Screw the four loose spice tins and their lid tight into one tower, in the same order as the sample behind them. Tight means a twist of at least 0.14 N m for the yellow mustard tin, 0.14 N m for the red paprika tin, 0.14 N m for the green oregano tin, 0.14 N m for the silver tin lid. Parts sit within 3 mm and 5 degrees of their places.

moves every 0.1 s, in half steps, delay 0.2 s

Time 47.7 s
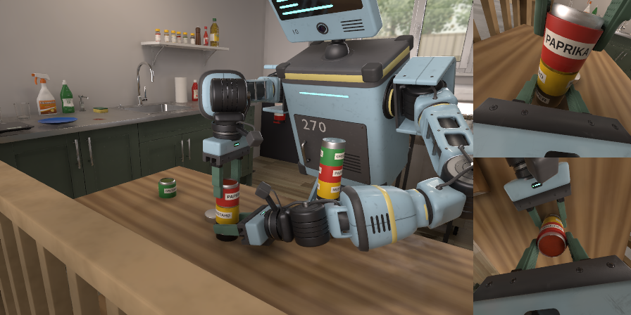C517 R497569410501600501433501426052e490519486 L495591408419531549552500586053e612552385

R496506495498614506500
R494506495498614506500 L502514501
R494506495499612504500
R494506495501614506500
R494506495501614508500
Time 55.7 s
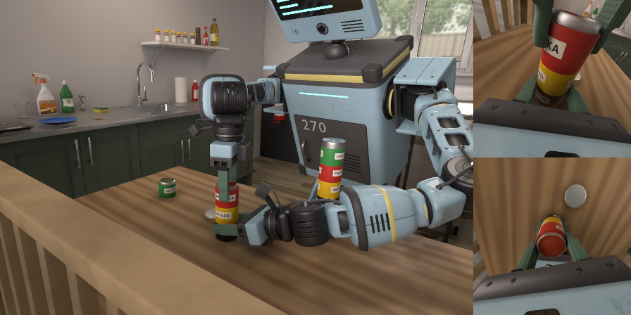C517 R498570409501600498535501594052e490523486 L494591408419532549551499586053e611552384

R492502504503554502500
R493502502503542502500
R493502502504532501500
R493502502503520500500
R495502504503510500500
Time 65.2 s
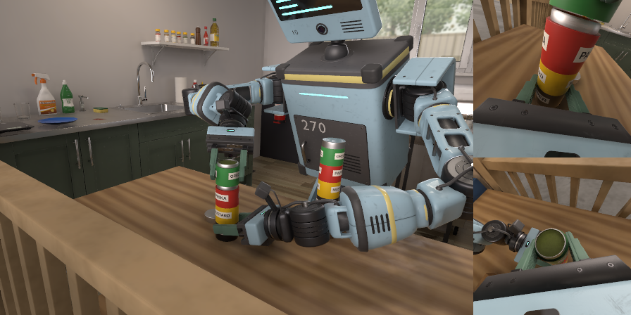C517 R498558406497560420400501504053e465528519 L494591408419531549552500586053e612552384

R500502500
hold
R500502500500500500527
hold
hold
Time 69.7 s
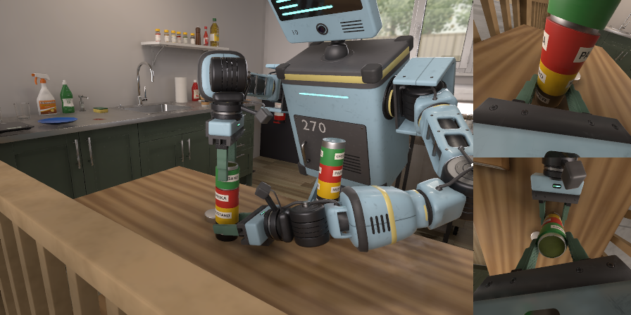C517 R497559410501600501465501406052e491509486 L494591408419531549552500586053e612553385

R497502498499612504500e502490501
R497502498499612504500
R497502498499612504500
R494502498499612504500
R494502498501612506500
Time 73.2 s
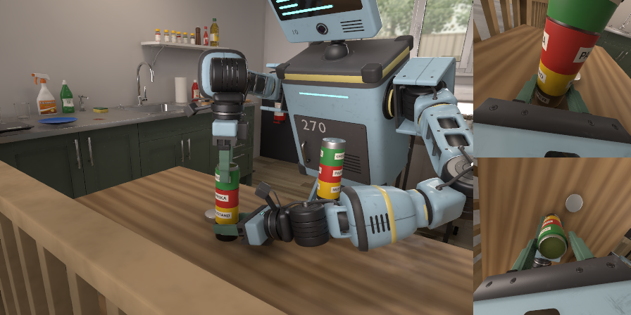C517 R497559410500600500496500600063e491507487 L494591408419531549552500586053e612552385

R500502497501384498500
R501502498501386498500
R500500500501386498500
R500500500501384498500
R498500499500386497500
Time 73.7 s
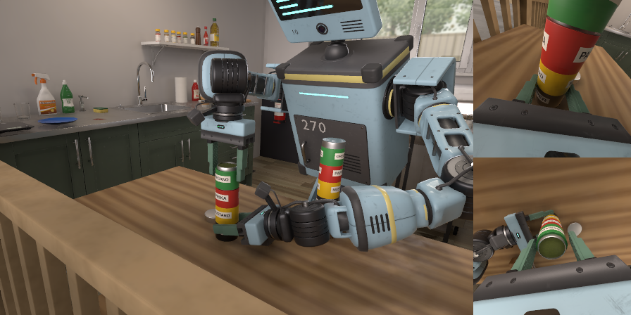C517 R497559410500600500411500545063e491508486 L494591408419531549552500586053e612552385

R498502499500386497500
R497502500501386498500
R500502500501384498500
R501500498501386498500
R498500499501386498500
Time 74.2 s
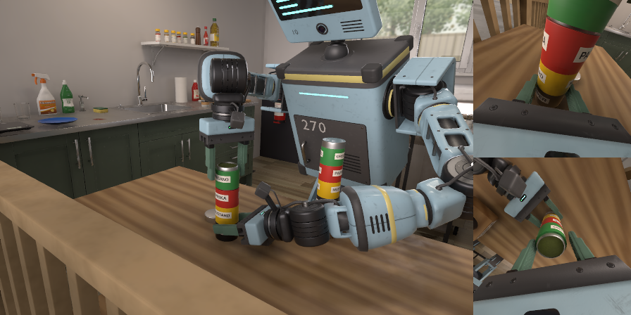C517 R497559410500600500417500444063e490509487 L494591408419531549552500586053e612552385

R498500499501386498500
R500502500500386497500
R500502500501398498500
R498502499501420498500
R498500499501450498478
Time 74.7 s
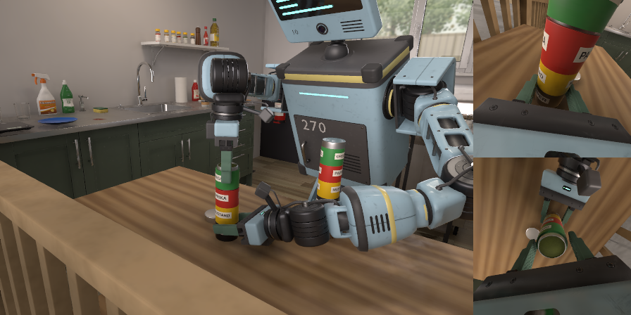C517 R497559410500600500508500400063e490510487 L494591408419531549552500586053e612552385

R500500500500478500500
hold
hold
R498500499500514500500
R500500500500536500500
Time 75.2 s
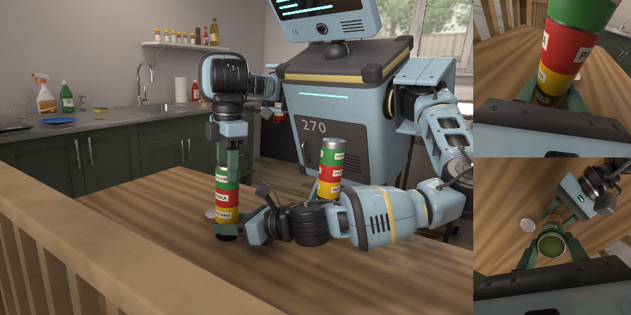C517 R497559410500600500539500408052e490510487 L494591408419531549552501586053e612552385

R500500500499564502500
R500500500499590502500e499490502
R498500499499606502500
R498500499499610502500
R498500499499612504500
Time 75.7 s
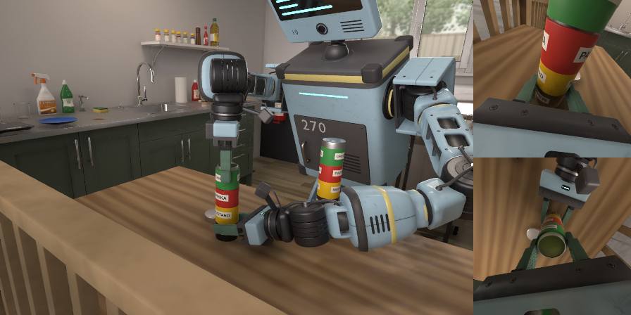C517 R497559410501600500485500401052e490509487 L494591408419531549552501585053e612552385

R498500499499612504500
R497500498499612504500
R497500498499612504500
R497500498499612504500
R497500498499612504500
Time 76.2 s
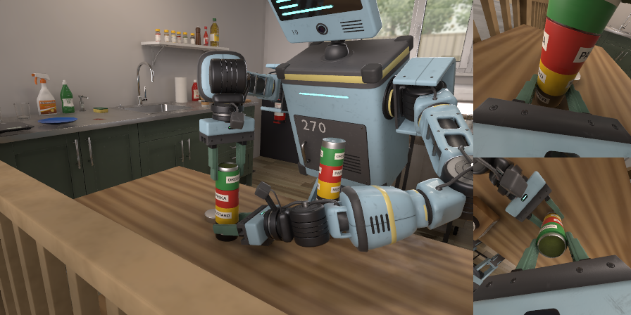C517 R497560410502600500407502462052e490509487 L494591408419531549552500586053e612552385

R495500496501612506500
R494500498501614506500
R494500498499614507500
R493500499501612506500
R493500499501612506500
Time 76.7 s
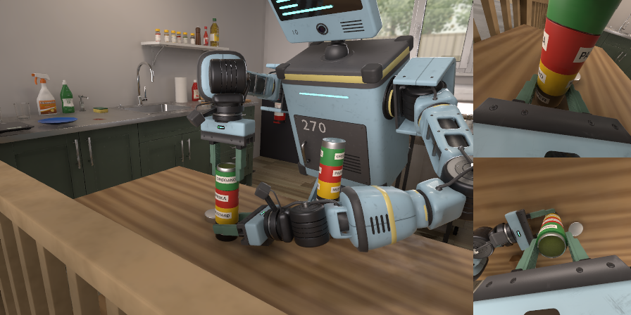C517 R498560410502600500421502561052e490508487 L494591408419531549552500586053e612553385

R493500499502612507500
R493500499504614505500
R494500501502614504500
R493500502502604504500
R493500502503588502500
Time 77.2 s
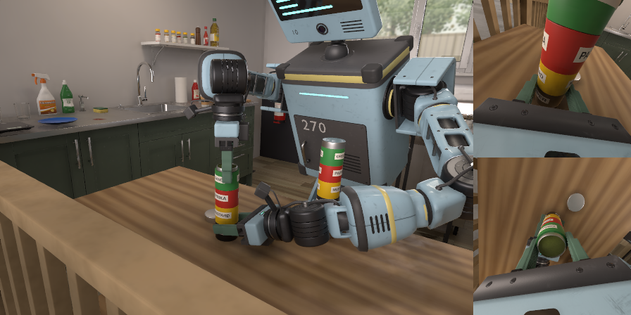C517 R498560410501600499513501599052e490507487 L494591408419531549552499586053e611552385

R493500502503570502500
R496500502503556502500
R496500502503544502500
R496500502503534502500
R495500504503522500500
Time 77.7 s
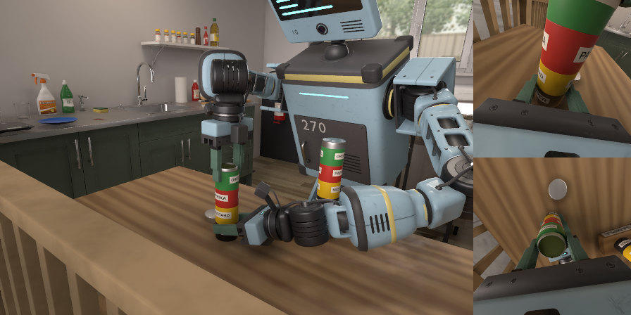C517 R497560410501600499573501569052e490506487 L494591408419532549552500585053e611552384

hold
hold
R496500502
hold
R496500502503502502516
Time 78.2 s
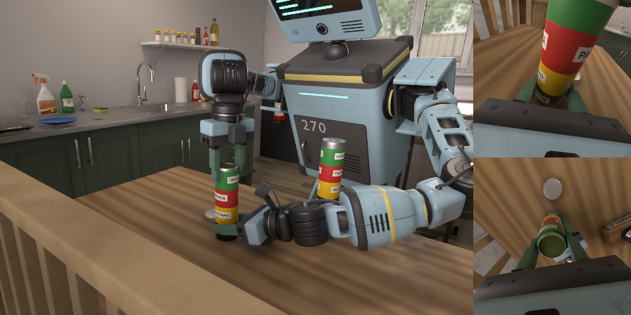C517 R497560410501600499581500559052e490506487 L494591408419532549552500585053e611552384

hold
hold
R500500500501500498500
R498492499498494499505
R498480499494482501500
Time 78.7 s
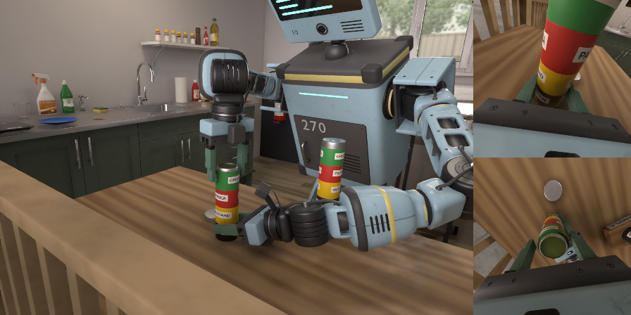C517 R497560410500600500581500558068e491506487 L494591408419531549552500585053e612552385

R491464498488466503510
R481452498481448505500e469468537
R462460506477434510500
R439490516476430514500
R427518522475428519500
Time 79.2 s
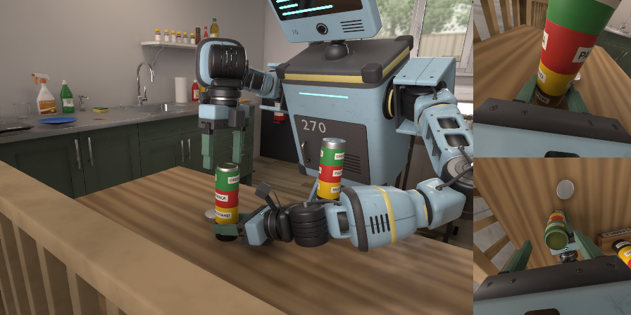C517 R494551410498599488560511580083e487501491 L494591408419531549552501585053e612552385

R432530526474428523500
R447534529475426526500
R459538534475426532500
R473540535476428537500
R489542537476430540500
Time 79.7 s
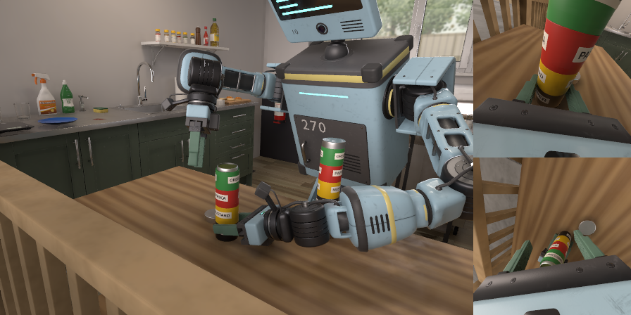C517 R478556417495592462493538592083e470505512 L494591408419531549552501586053e612552385

R502544540478434544500
R511546541479438547500
R521546539479442550500e483524568
R529546541481446551500
R536544538482450549500
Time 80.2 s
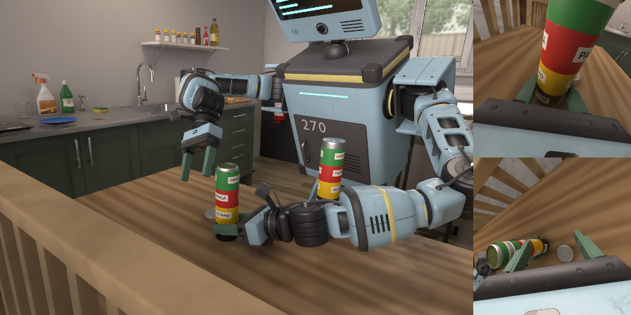C517 R478567428491577437427538557083e461514533 L494591408419531549552501586053e612552385

R536540535484458546500
R532534530486466540500
R528526522490476533500
R519516515494486521500
R506506505498494509500
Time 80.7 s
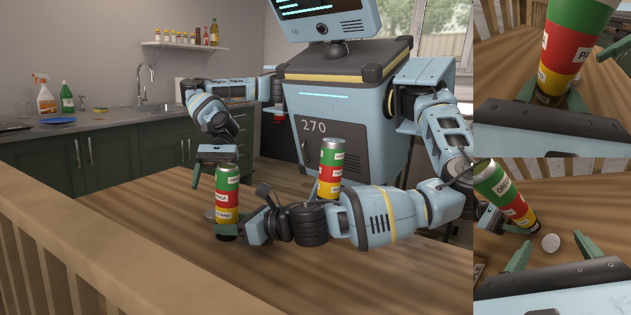C517 R488578438489562422402506518083e459523546 L494591408419531549552501586053e612552385

R500502500499498502500
hold
hold
hold
R500514490
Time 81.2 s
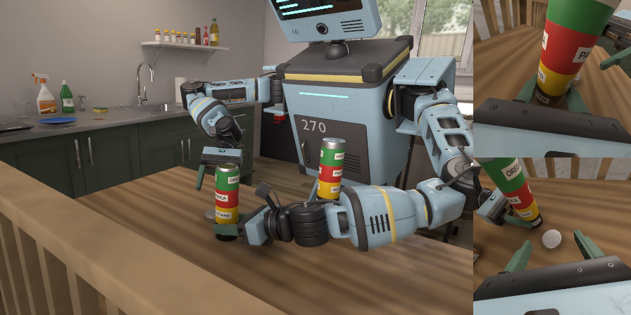C517 R490579439489559420401500514083e459526548 L494591408419531549552501586053e612552385

R502532481e504516475
R503550467e507528462
R504560460e510538455
R501552463
R498534470
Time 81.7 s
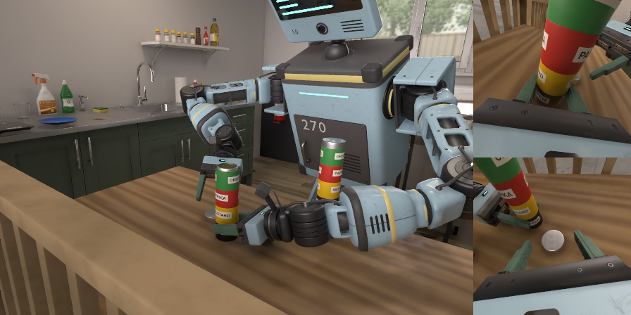C517 R490586434489559420401501514083e460530543 L494591408419531549552501586053e612552385

R498514483
R499504494
hold
R497502500502500501460
R498502499502500501460
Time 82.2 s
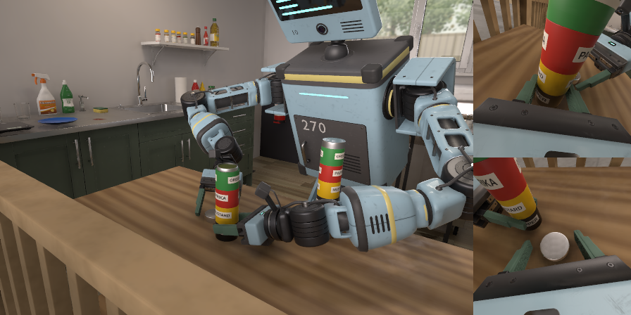C517 R490593429489559420401501514083e461535537 L494591408419531549552501586053e612552384

R500500500500500500463
R500500500
hold
hold
hold
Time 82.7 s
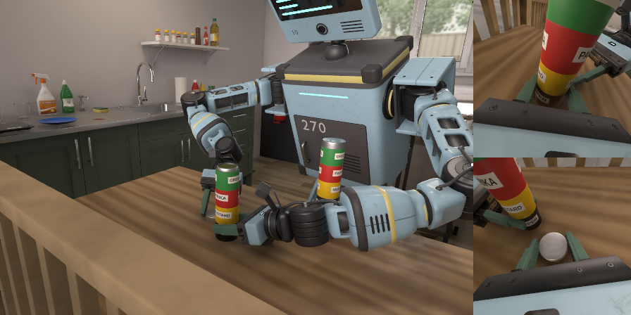C517 R490593429489559420401500514053e461535537 L494591408419531549552501586053e612552384

hold
R500486503
R502466504500498500500
R505440504500496500500e492454507
R510420503500494500500e492436504
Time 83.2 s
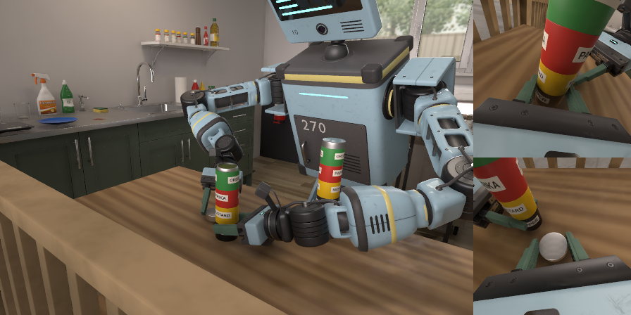C517 R490591429489559420401500514053e461535537 L494591408419531549552501586053e612552384

R514408501500494500500e494428501
R518404499501494498500e497430500
R519400495501494498500e500430500
R519402495500494500500e503430502
R519406495500494500500e506430502
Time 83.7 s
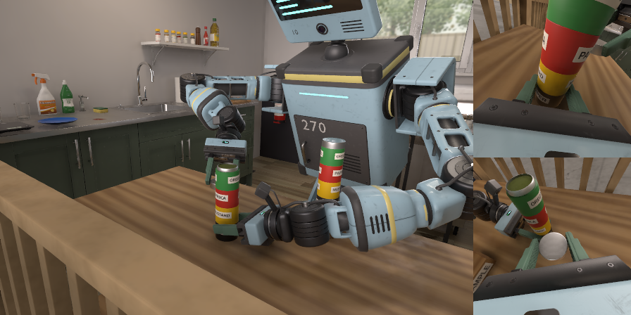C517 R494568430493560420400500509053e459519538 L494591408419531549552501586053e612552385

R518414496500496500500e508434503
R515436497500496500500
R508454496
R504480498
hold
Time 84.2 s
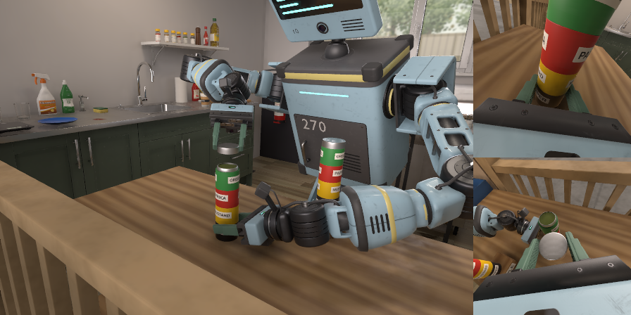C517 R498546429496559420400500504053e461502539 L494591408419531549552501585053e611552385

hold
hold
hold
R499502479
R499502456
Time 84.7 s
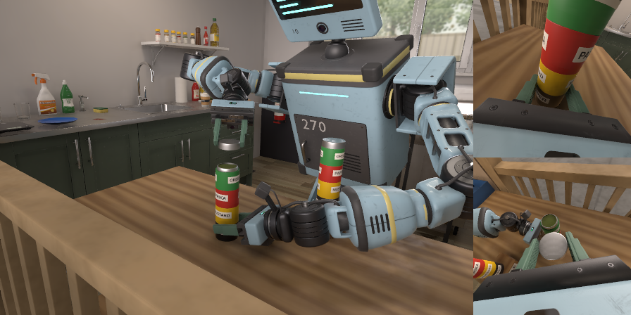C517 R499544429497559420400500504053e461500539 L494591408419531549552501585053e612552385

R498502428e514496440
R499504410e522498423
R500514422e520508432
R501522447e514516453
R498524476e506516476
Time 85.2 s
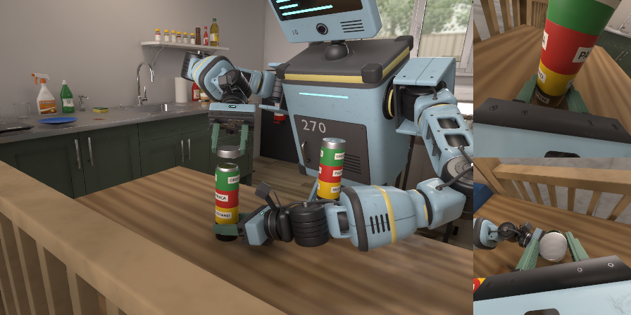C517 R499545413497559420400500504053e464500526 L494591408419531549552501586053e612552385

R498516493
R498510499
hold
hold
R498504499501498498528
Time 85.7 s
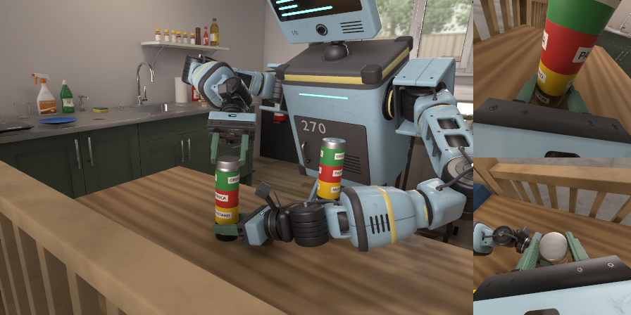C517 R499549408497559419400500504053e466503520 L494591408419531549552501586053e612553384

hold
R498502499500500500500
hold
R500500500502500501500
R499504502512498501500
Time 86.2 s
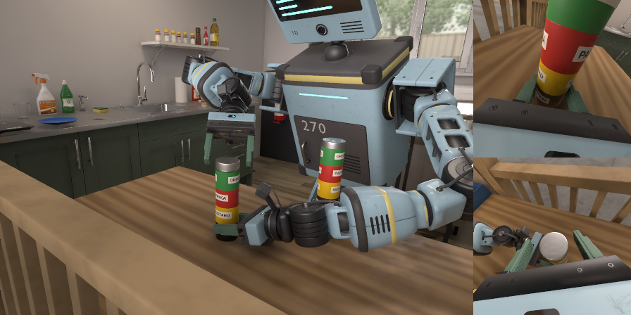C517 R499550408497559420400500503081e466503520 L494591408419531549552501586053e612553384

R497506500525494504500
R497506500538488509500e525460464
R499508502549482515500
R499506502554470519500
R499508504557458521500
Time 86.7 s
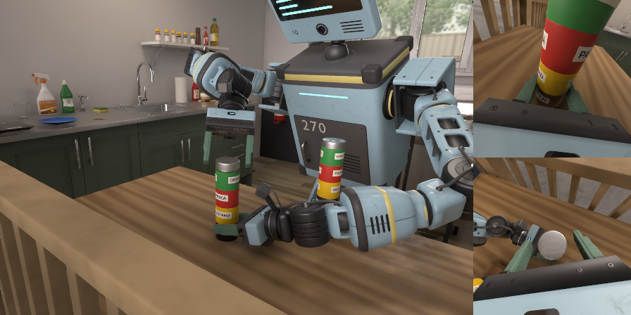C517 R498551408497575434400494497081e469497516 L494591408419531549552501586053e612553385

R501504506555444520500
R502504507554434519500
R501504506548424517500
R498502506542418515500
R496502505534410509500
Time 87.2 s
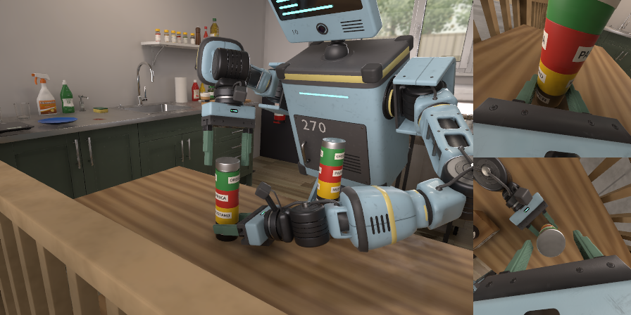C517 R498552409500597476417487446081e481495499 L494591408419531549552501586053e612553385

R498500503526404505500
R499502502516402502500
R498500499504402501500
R496500499500402500500
R497502500500402500500
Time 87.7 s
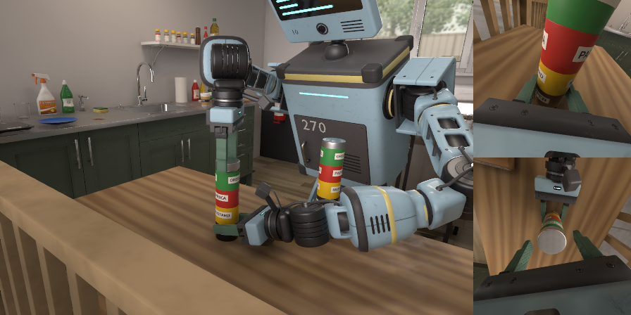C517 R497553410501600500488500401081e493500487 L494591408419531549552501586053e612553385

R498502499501414498500
R498502499501432498500
R500500500500456500500
R500500500
R498500499500496500500
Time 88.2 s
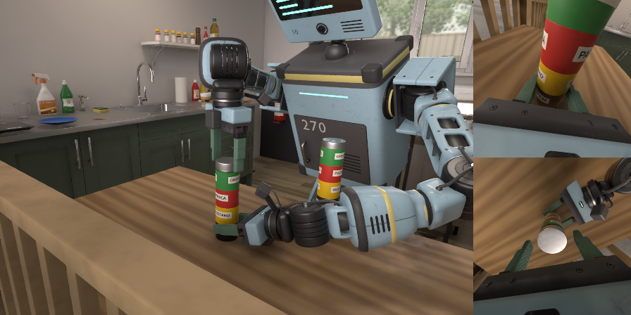C517 R497553410500600500560500420081e492502487 L494591408419531549552501586053e612553385

hold
hold
R498502499500502500482
R498502499500502500461
hold
